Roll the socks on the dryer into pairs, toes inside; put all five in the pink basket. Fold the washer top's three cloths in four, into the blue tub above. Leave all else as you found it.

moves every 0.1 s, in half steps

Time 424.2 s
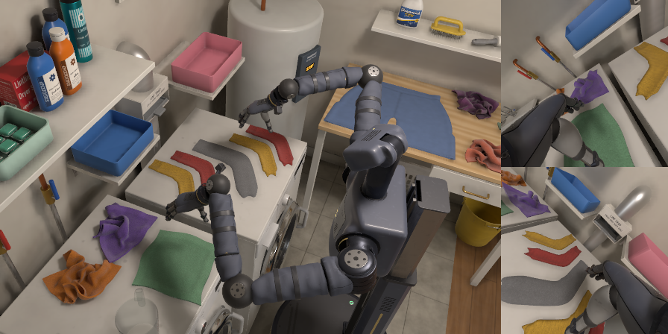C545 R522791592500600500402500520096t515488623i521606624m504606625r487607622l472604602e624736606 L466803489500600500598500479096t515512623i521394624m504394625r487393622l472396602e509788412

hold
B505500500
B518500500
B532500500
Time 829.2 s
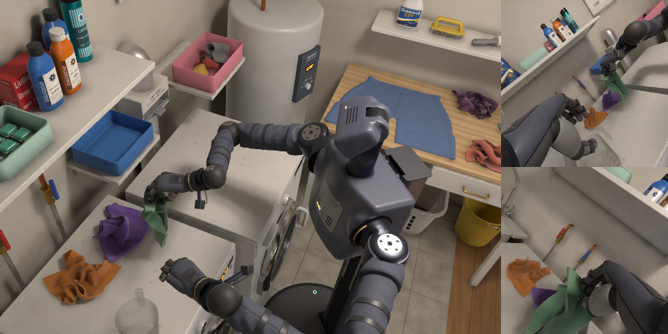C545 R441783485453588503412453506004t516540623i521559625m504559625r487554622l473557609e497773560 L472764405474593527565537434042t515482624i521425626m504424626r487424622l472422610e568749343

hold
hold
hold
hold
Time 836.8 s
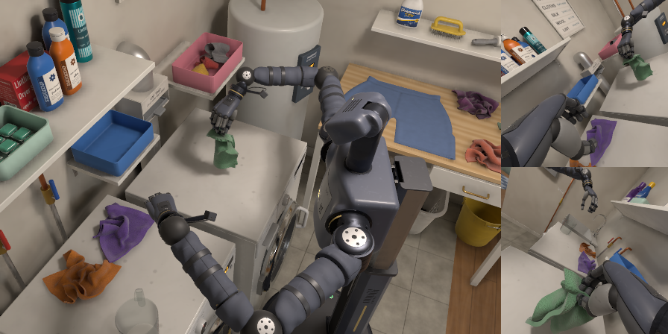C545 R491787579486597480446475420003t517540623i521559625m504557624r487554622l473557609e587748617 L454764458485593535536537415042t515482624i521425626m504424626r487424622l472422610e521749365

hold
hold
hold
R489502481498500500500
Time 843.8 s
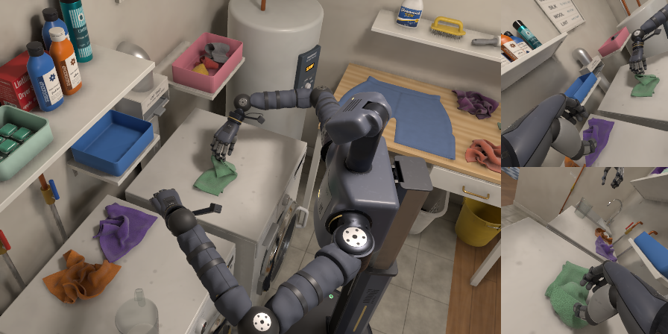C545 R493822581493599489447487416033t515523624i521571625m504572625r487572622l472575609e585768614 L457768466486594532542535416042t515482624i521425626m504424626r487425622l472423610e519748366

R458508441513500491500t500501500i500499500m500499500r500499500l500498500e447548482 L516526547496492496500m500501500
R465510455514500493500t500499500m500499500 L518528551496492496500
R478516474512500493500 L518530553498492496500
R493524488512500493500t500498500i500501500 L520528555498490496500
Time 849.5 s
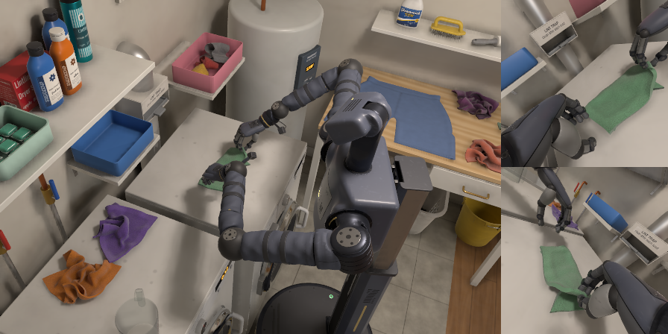C545 R511825598478597492406477474004t515539623i521557624m504559625r487555621l472557609e607736614 L490824548503599517573509433037t515479624i521427626m504427625r487426622l472424610e505774442

R502498498498520496500 L528538548506512500500e525534536
R502500498498520496500 L516536533504508500500e526542524
R500500498498522496500 L507534516e519532513
R500498498498522496500e472464498 L502532504e512522503
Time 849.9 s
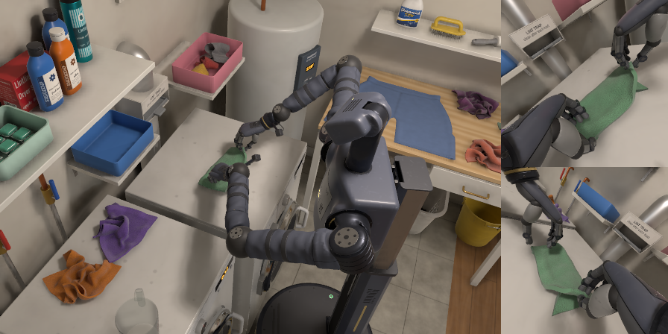C545 R512825598479598494403479490004t514539623i521557624m504559625r487555621l472557609e604732614 L494833556505598519569510428037t515479624i521428626m504427625r487426622l472424610e510781448

R502498498498522496500 L502532498
R502500498498520496500 L500530498
R502500500498518496500 L500524500
R502500500498514498500e480482497 L500516500t500497500i500502500m500503500r500503500l500503500
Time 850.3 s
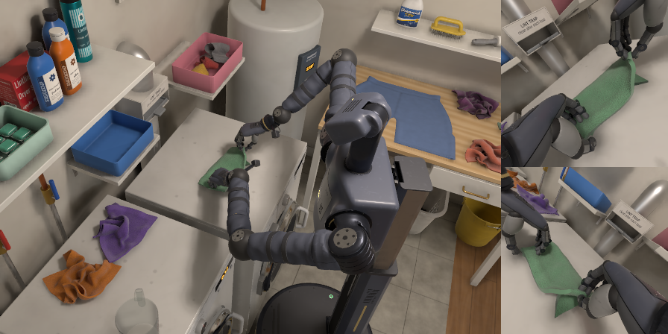C545 R512825598482598495402482506004t514539623i521557624m504559625r487555621l472557609e598725613 L494839556505598519569511428037t515479624i521428626m504427625r487426622l472424610e512785449

R502500500498512498500 Lt500496499i500504499m500501499r500507500l500507500
R500500498500508498500 L500504500t500497500i500504500m500503500r500504500l501502500
R500500498500504500500 L498504500502500500500i500503499m500501500r500506500l501505500
Lt500495499i500503499m500501500
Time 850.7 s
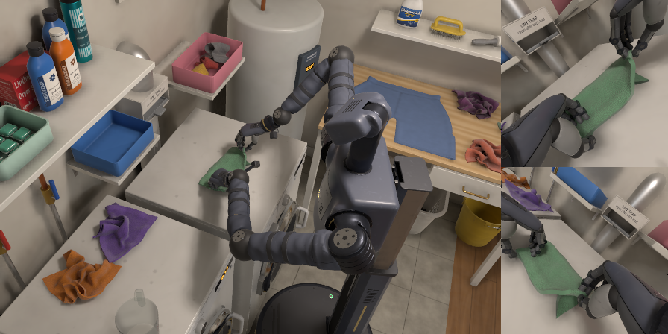C545 R512825597482598495402483512004t514539622i521557624m504559625r487555621l472557609e595723613 L494840557504598520569512428030t515476624i521431625m504430625r487432622l473429610e513786449

L498502502502500502500t500496500i500503500m500504501r500502500l500503499
L498502502502500502500t500498500i500501501m500499501r500502499l500502499
L496502502504500502500t500496499i500503500m500500501r500502499l500502500
L496502504504500504500t500492499i500505499m500501500r500503500l500503500
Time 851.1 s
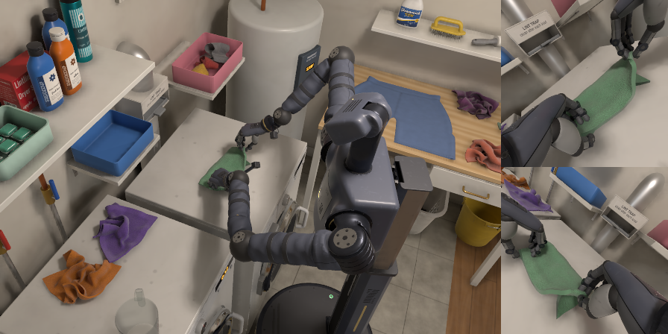C545 R512825597482598495402482512004t514539622i521557624m504559625r487555621l472557609e596723613 L493840557503597522568515428024t515472624i521434625m504432625r487435621l473433609e513786448

L496502504m500502500l500503500
L496502504502500502500t500495499r500503500
L496502502504500504500t500496499i500503500m500502500r500503500l500503500
L496502502504500504500t500497499
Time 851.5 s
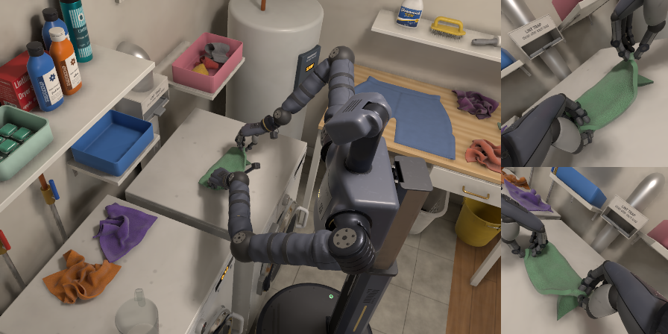C545 R512825597482598495402483512004t514539622i521557624m504559625r487555621l472557609e596723613 L492840558500597525568518429013t516465623i521439624m504435624r487439622l473436609e513787448

L496502502504500502500r500502500l500502500
L496500502502500502500t500498500i500502500m500501501r500502500l500502500
L496500502502500502500
Lt500498500
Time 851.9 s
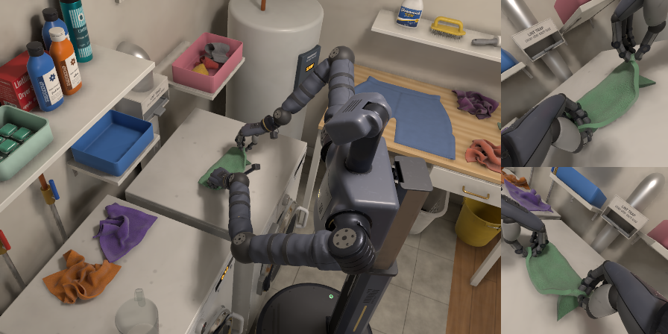C545 R512825597482598495402482512004t514539622i521557624m504559625r487555621l472557609e596723613 L491840559498596527567521429008t516463622i521441625m504438624r487441622l473439609e514788448

Lt500497500i500502500m500501500r500502500l500502500
Lm500501500
Li500502499r500502500l500502500
L500500500t500497499i500503499m500502500r500503500l500502500
L500486496
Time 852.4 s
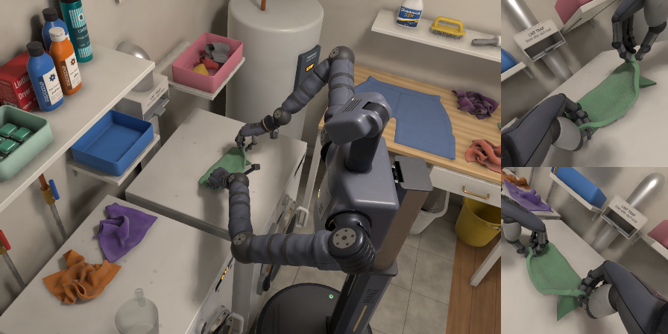C545 R512825597482598495402483512004t514539622i521557624m504559625r487555621l472557609e596723613 L491839559498596527567521429004t516461623i521443624m504439625r487444622l472442609e514788448

L501472490498500498500
L501458486
L501452486496500496500m500501500e479468488
L501456488l500501500e481468491
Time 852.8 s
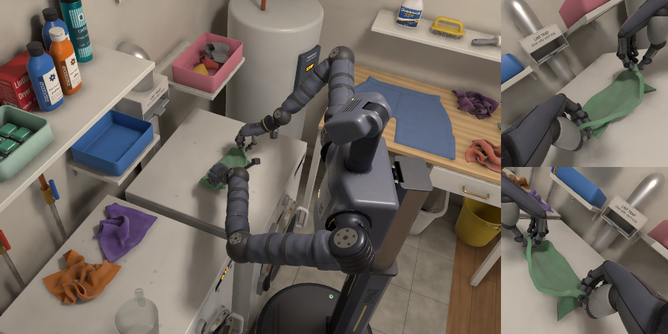C545 R512825597482598495402483512004t514539622i521557624m504559625r487555621l472557609e596723613 L492830556500597525568518429003t516460622i521443625m504441624r487445622l472443609e510784446

L501466490498500498500
L502482494
hold
L500500500
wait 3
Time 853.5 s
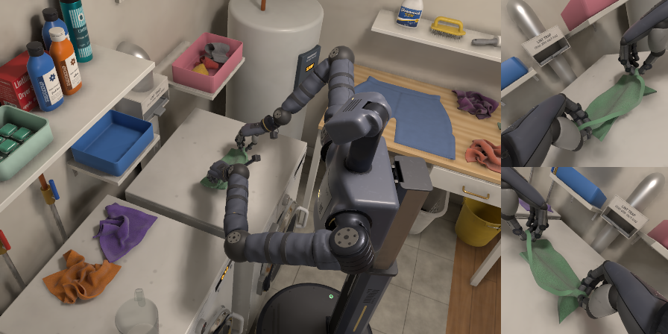C545 R512825597482598495402483512004t514539622i521557624m504559625r487555621l472557609e596723613 L492827555501597524568518429003t516460622i521443625m504441625r487445622l472444609e509781445

hold
R498484502 L500484496500496500500
R496470502498500500500e497468490 L498468494500492500500
R496456502496500502500e499456484 L497452492500490502500
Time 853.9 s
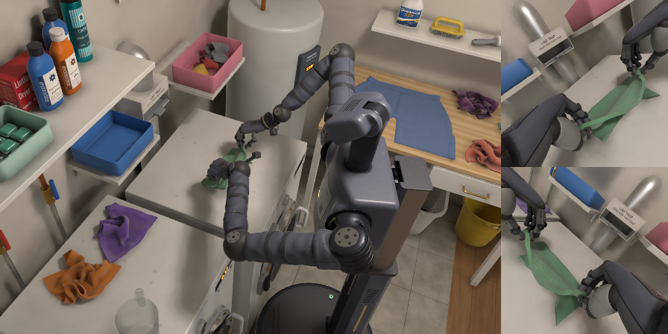C545 R512821598482598494402482512004t514539622i521557624m504559625r487555621l472557609e595720612 L491822554500597524571518431003t516460622i521443625m504441625r487445622l472444609e508780444

R496448502496502502500e505452480 L497442490500488504500
R494440502496502502500e510452477 L497434488500486504500
R494436502496500504500e516454477 L495432488500486502500e484454499
R494436504496500504500e518458475 L495434488500488502500e480440497
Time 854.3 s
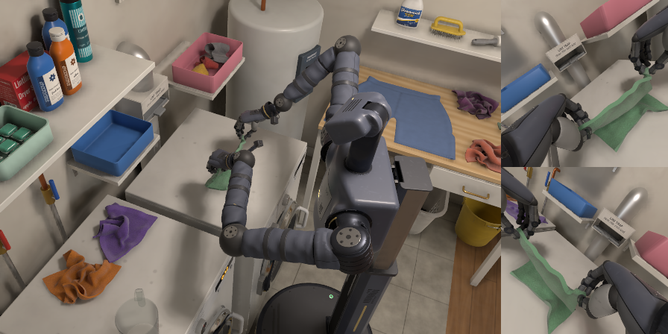C545 R510807598479597492403480514004t514539622i521557624m504558625r487555621l472557609e597709607 L490808552495597525577520439003t516460622i521443625m504441624r487445622l472444609e505773444

R492440505498500504500e518462475 L495436486500490504500e484446495
R492442499e518468477 L495438484502492504500r500501500e483442491
R489440493500498504500e522474478 L493440480502494504500e485442485
R489442485500496506500e521476480 L492442477502496504500e489456481
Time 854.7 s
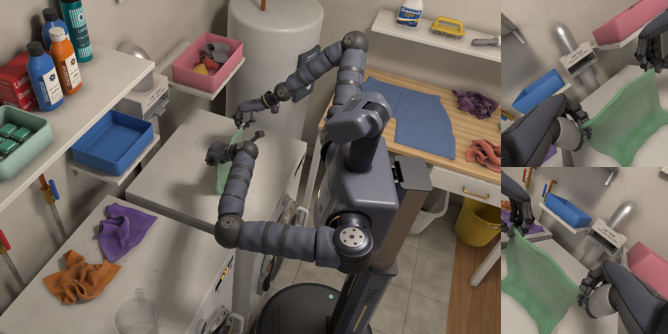C545 R508794598476597491403477513003t515540622i521557624m504558624r487555621l472557609e602701602 L489794548490596526580523444003t516460622i521443625m504441624r487446622l472444609e501760442

R484442477500494506500 L494444476502496504500e488452477
R482450473500494504500 L492450473502496502500e490446477
R477458466500494504500e491474483 L487458465502496502500e492458469
R468468450500494502500 L478468447500494502500e490478453
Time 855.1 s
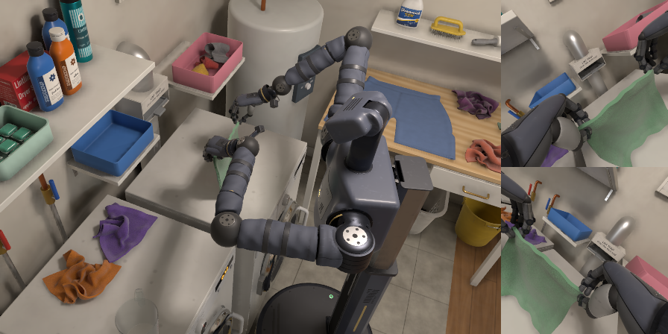C545 R504784591473596490404474508003t515540622i521557624m504558624r487555621l472557609e602695598 L487784541487595527581526447002t516460622i521443625m504441624r487446622l472444609e499750436

R459476433500492500500 L473476430500492500500e491490438
R457478429500494500500 L470478426500494500500e493486430
R465486436498494500500e442464470 L475488434500496498500
R481492463e465480485 L485494461500496500500
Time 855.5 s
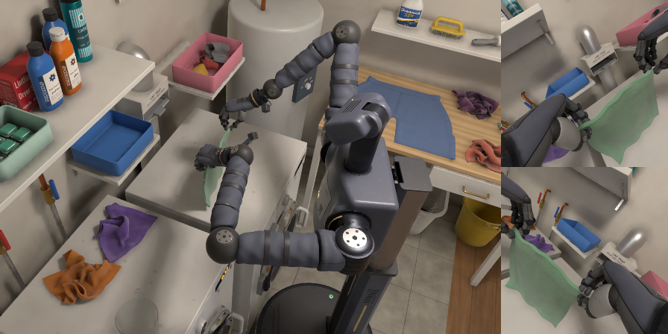C545 R495780576475596489403475504003t515540622i521557624m504558624r487555621l472557609e589686590 L480780526486595527583526451002t516460622i521443625m504441624r487446622l472444609e498748422

R495498490e490496497 L497498490
Re500504502
hold
hold
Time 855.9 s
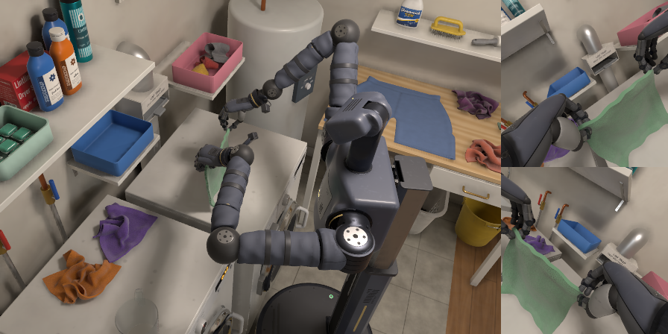C545 R495780577474596488403474504003t515540622i521557624m504558624r487555621l472557609e588686590 L481780527485595526583526451002t516460622i521443625m504441624r487446622l472444609e498747421

hold
R500498496 L498500496
L500500498
L500500498
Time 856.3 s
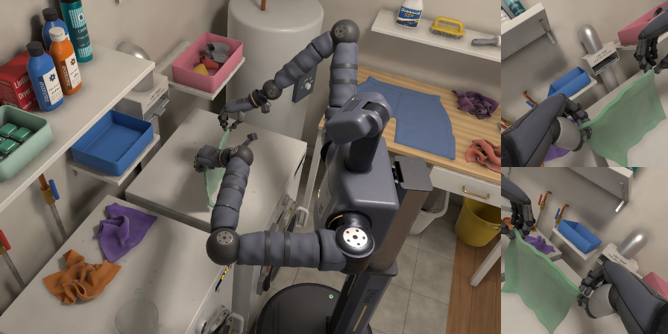C545 R495780576474596488403474504003t515540622i521557624m504558624r487555621l472557609e588685589 L481780526485595526583526451002t516460622i521443625m504441624r487446622l472444609e498748420

hold
hold
hold
hold
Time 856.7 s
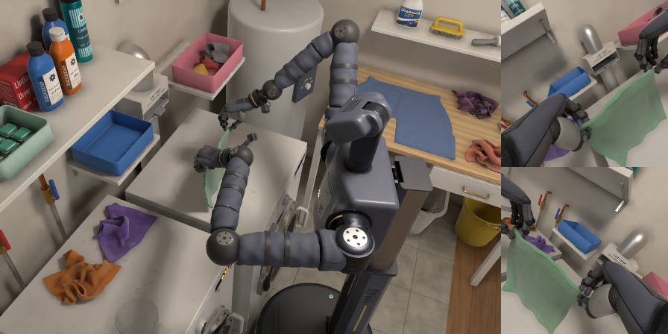C545 R495780576474596488403474504003t515540622i521557624m504558624r487555621l472557609e588685589 L480780526486595526583526451002t516460622i521443625m504441624r487446622l472444609e498748420

hold
hold
hold
hold
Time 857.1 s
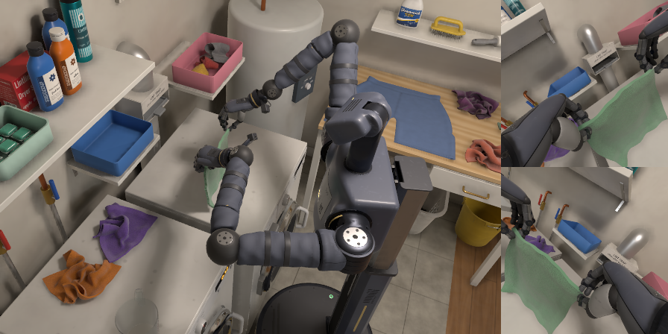C545 R495780576474596488403474504003t515540622i521557624m504558624r487555621l472557609e588685589 L480780526485595526583526451002t516460622i521443625m504441624r487446622l472444609e498748420

hold
hold
hold
hold
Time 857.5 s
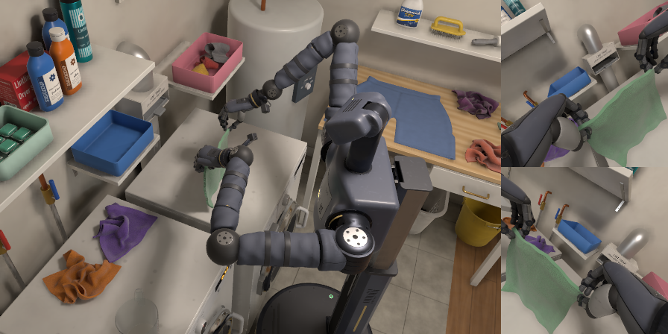C545 R495780576474596488403474504003t515540622i521557624m504558624r487555621l472557609e588685589 L480780526485595526583526451002t516460622i521443625m504441624r487446622l472444609e498748420

hold
hold
hold
hold
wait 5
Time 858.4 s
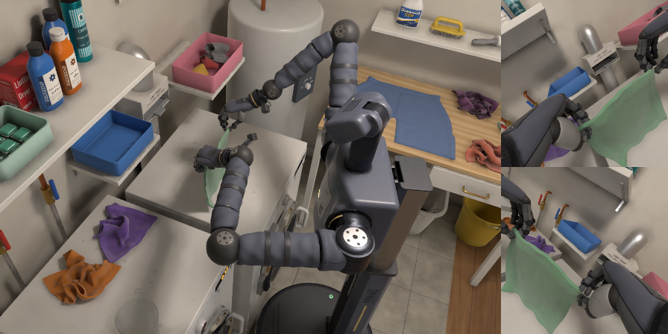C545 R495780576474596488403474504003t515540622i521557624m504558624r487555621l472557609e588685589 L480780526485595526583526451002t516460622i521443625m504441624r487446622l472444609e498748420

hold
hold
R486514503 L486514505
R471530508 L473530508
R459542513 L459542513
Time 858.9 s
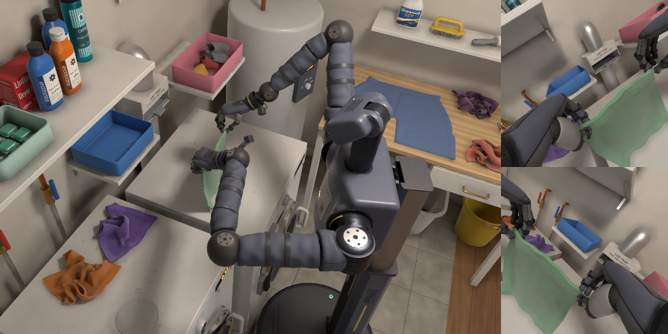C545 R491784577474596488403474504003t515540622i521557624m504558624r487555621l472557609e583687591 L476784527485595526583526451002t516460622i521443625m504441624r487446622l472444609e498750421

R451550516e436534525 L449550516
R445552516e432542525 L445554516
R441554518e432548523 L441554516
R437554519e431552521 L437554517
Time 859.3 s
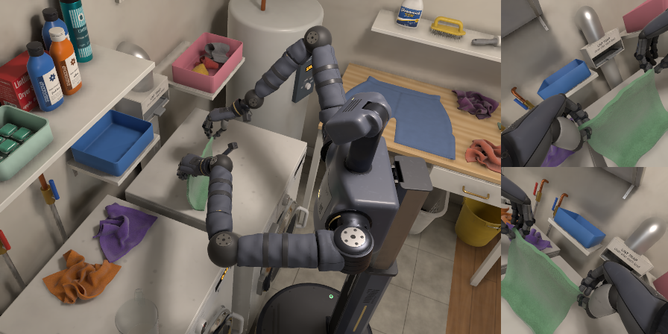C545 R478796581475596488403475504003t515540622i521557624m504558624r487555621l472557609e568696596 L464796531486596526584526451002t516460622i521443625m504441624r487446622l472444609e498756424

R433554519e435556519 L435554519
R431554521e439560517 L431554521
R433552521e445562512 L433552521
R443548518e455558509 L443548516
